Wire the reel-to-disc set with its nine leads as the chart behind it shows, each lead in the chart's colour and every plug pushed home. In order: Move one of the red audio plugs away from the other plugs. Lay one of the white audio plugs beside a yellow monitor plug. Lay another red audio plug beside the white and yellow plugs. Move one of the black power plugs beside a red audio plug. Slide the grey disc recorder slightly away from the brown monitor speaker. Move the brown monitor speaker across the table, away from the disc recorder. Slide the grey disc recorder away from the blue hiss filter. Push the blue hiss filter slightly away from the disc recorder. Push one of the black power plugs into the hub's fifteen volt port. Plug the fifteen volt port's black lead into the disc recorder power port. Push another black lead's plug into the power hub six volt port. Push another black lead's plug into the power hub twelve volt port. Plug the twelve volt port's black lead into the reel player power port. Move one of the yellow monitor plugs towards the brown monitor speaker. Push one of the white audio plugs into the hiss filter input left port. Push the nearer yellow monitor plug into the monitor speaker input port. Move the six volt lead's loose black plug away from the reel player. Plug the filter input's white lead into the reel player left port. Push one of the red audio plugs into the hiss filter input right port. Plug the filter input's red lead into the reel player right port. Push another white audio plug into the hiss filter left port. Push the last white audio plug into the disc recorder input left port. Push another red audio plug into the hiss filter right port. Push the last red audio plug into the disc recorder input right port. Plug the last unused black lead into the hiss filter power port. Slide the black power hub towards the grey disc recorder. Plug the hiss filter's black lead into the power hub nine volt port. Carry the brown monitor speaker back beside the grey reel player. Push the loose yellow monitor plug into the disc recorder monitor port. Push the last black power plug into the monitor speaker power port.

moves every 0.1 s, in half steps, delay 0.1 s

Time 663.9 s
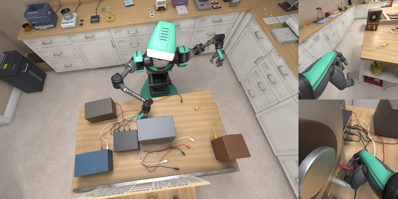C565 R477772318530584454405529490003t516534606i518559609m507545563r490544555l478542550e423730397 L631742441464588468434500575015t517474606i517432608m506457574r490460566l479461560e618771519

R511470535498498501500t500492501i499510499m500499505r500498504l500498504
R533470540496490502500t501495501i499508500m500498507r500496505l501497504e498484505
R556476543493484505500i500504500m500498507r500499505l501499503e509480500
R579484542492478508500t501500500m499500506r500500503l500500502e526480491
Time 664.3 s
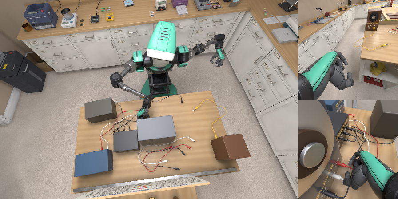C565 R480767324531583454405528487014t516527606i517568608m507543567r490541559l478540554e422728398 L631742441464588468434500575015t517474606i517432608m506457574r490460566l479461560e618771519

R592488540493472510500t501500500i500499500r500500502l500500502
R599500537496468511500m500501503r500500502
R601506532497468512500r500500502l501500502
R602512529499466513500r500500502e565488478
